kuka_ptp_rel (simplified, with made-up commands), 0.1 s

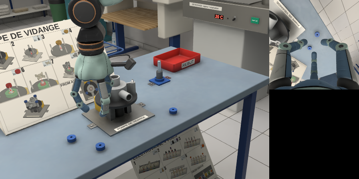R joints -47 33 87 -7 54 -60, 374 406 125, 1 1 -100, -35 94 0, 44, tips 0 -30 146, 26 15 146, -26 15 147. Torso joints 274. Base. Camera -247 751 514, 72 -54 -44, -62 -78 -5

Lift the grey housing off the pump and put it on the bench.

PTP_REL {A1 2.00, A2 -1.43, A3 -0.29, A4 0.51, A5 1.37, A6 3.24}
